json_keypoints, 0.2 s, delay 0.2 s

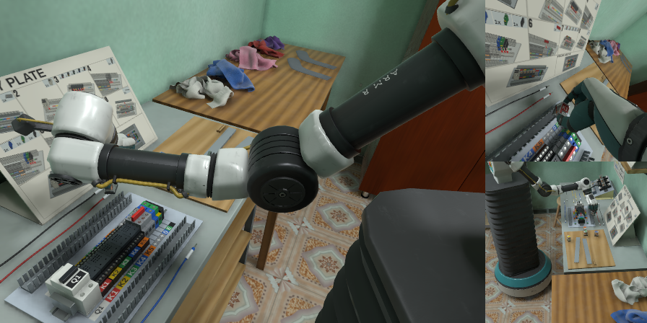R 524 -420 883, 0 0 -100, 5 -100 0, 14, tips 15 25 124, 15 63 126, 6 45 62, -10 43 56, -22 41 51. Base. Camera 302 112 1322, -9 -81 -57, -99 3 11
{"arm": {"points": [524.4, -419.8, 1003.0, 523.7, -402.6, 883.1, 525.3, -436.5, 883.0], "thumb": [15.0, 25.3, 124.4], "index": [15.4, 63.5, 125.7], "middle": [6.2, 45.0, 62.5], "ring": [-9.9, 42.9, 55.6], "little": [-21.7, 41.5, 51.2]}, "base": [0.0, 0.0, 0.000]}

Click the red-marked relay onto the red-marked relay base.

{"arm": {"points": [522.0, -382.5, 1003.1, 519.8, -372.3, 883.2, 524.9, -391.7, 883.1], "thumb": [16.5, 41.8, 120.3], "index": [18.4, 47.1, 120.8], "middle": [6.1, 45.0, 62.4], "ring": [-10.1, 43.2, 55.4], "little": [-21.2, 40.9, 51.9]}, "base": [-0.1, -0.2, 0.000]}
